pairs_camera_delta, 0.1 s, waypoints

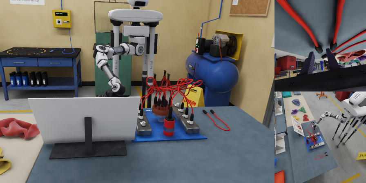R -278 122 1354, -75 61 24, -2 34 -94, 32. Base. Camera 605, 4 -94 -33

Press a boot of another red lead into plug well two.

position x=-3 y=+12 z=+4 rotation rx=-0.1 ry=-0.1 rz=+0.1 grip=-32 | base forward=+0 left=+0 turn_left=+0.0
